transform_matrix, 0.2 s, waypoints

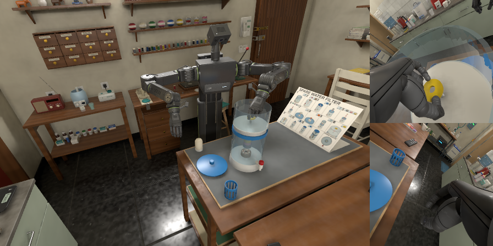R 553 -337 994, 1 0 -100, 100 0 1, 18, tips 13 24 104, 18 55 106, 4 54 105, -11 55 102, -23 57 92. L 608 44 1074, -7 -7 -99, -73 68 0, 22, tips 14 -16 91, 14 -62 91, 5 -38 53, -8 -35 47, -18 -35 43. Base. Camera 1400 -374 1570, -85 7 -52, 13 99 -7
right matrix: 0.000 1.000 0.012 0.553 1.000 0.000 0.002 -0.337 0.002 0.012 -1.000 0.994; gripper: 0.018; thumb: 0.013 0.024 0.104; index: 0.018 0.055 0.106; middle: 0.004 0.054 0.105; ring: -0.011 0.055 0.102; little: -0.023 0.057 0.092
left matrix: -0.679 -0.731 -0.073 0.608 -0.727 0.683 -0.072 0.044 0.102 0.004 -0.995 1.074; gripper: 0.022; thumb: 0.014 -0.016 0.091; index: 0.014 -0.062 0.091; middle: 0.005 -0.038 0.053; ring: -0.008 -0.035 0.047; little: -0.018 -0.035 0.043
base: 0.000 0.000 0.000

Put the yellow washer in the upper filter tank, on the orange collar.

right gripper: 0.019; thumb: 0.013 0.023 0.104; middle: 0.003 0.055 0.105
left matrix: -0.667 -0.735 -0.121 0.606 -0.735 0.676 -0.055 0.043 0.122 0.052 -0.991 1.067; gripper: 0.007; thumb: 0.014 -0.023 0.089; index: 0.015 -0.055 0.089; ring: -0.008 -0.034 0.048
